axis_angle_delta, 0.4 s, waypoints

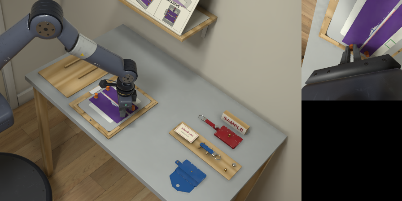R 478 -353 43, 1 1 -100, 63 78 1, 11. Base. Camera -298 -1020 1212, 56 40 -73, 67 -73 13

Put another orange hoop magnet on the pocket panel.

position: 0.0 0.1 -0.3; rotation: -0.70 -0.13 -0.70 0.1; gripper: 0.0
base: 0.0 0.0 0.0
